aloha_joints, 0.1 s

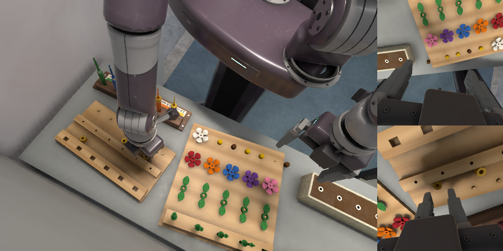R joints -31 58 13 93 0 18 28, 404 20 61, -2 -1 -100, 5 -100 1, 28. L joints 40 2 18 146 -1 13 -38, 209 314 246, 0 1 -100, 0 -100 -1, 94. Torso joints 807. Base. Camera 499 199 663, -36 -23 -91, -70 71 10
[0.690, 0.043, 0.317, 2.548, -0.026, 0.230, -0.664, 1.00, -0.544, 1.007, 0.228, 1.621, 0.002, 0.307, 0.490, 0.30, 0.807, 0.000, 0.000, 0.000]

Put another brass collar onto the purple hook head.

[0.691, 0.042, 0.317, 2.550, -0.025, 0.230, -0.666, 1.00, -0.546, 1.025, 0.236, 1.605, 0.007, 0.282, 0.344, 0.30, 0.807, 0.000, 0.000, 0.000]
